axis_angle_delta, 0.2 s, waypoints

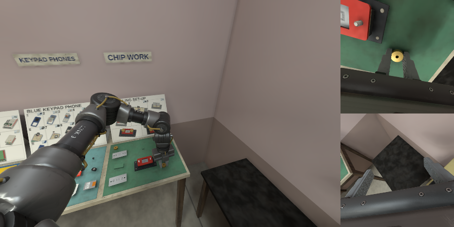R 479 -417 292, 71 25 -66, 19 -97 -16, 110. L 533 255 15, 0 0 -100, 71 -70 0, 24. Base. Camera 133 37 609, 79 35 -50, 41 -91 0

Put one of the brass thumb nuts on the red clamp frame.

left position: 0.0 0.0 1.9; rotation: 0.00 0.00 1.00 16.2; gripper: 1.9
base: 0.0 0.0 0.0
